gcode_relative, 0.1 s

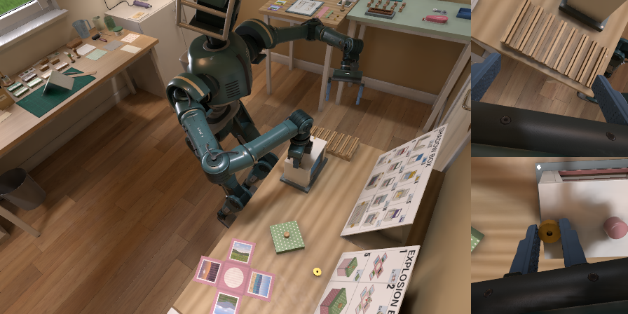R 449 -127 143, -1 0 -100, -20 98 0, 25. L 466 228 180, 16 -54 -82, -96 -28 -1, 110. Base. Camera 729 -748 1011, -44 46 -77, 81 58 -12

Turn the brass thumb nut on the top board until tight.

T1 G91 G1 X0.0 Y0.0 Z0.0 A0.0 B0.0 C-11.8 S18.6
